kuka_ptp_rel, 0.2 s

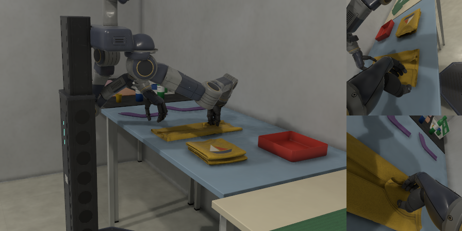R joints 7 68 -68 47 83 -73 -58, 573 10 32, 0 -14 -99, 1 99 -14, 36, tips 15 21 124, 21 73 125, 4 72 125, -13 73 121, -27 75 109. L joints -77 -23 51 141 29 -88 -12, 267 71 70, 0 1 -100, -58 82 1, 36, tips 15 -21 124, 21 -72 125, 4 -72 125, -12 -73 121, -27 -75 109. Torso joints 546. Base. Camera -499 -1603 564, 45 86 -25, 89 -46 2

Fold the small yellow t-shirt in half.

R: PTP_REL {A1 -1.69, A2 0.08, A3 0.20, A4 -0.48, A5 -0.42, A6 0.55, A7 1.13}
L: PTP_REL {A1 1.25, A2 -1.83, A3 -2.28, A4 0.90, A5 -1.54, A6 1.64, A7 2.93}
